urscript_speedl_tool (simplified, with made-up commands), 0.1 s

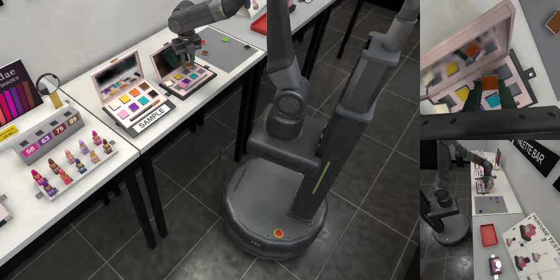R -83 802 1092, 1 100 0, 91 -1 42, 28. Camera 1708, 1 77 64, 100 -1 0

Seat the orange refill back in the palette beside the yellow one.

speedl(in_tool([-0.021, -0.027, -0.003, -0.01, 0.00, -0.64]), a=5)
rq_move(195)
